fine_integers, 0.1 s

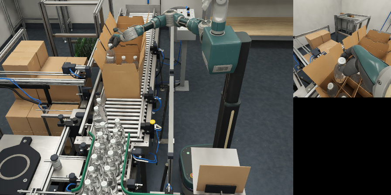R 678 -382 386, 60 5 -80, 22 -97 10, 17, tips 16 34 123, 22 65 125, 4 66 124, -13 62 122, -28 64 109. Base. Camera 522 1422 1436, -3 -76 -65, -100 7 -3
67774,-38206,38594,29315,3820,9823,1694,1604,3357,12306,2183,6502,12501,442,6601,12388,-1292,6219,12197,-2790,6389,10936,0,0,0

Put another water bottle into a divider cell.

67773,-38143,38296,29266,3837,9868,197,1935,6261,10925,1967,4393,11708,488,5435,11914,-1294,6213,12199,-2784,6436,10937,-2,1,-3
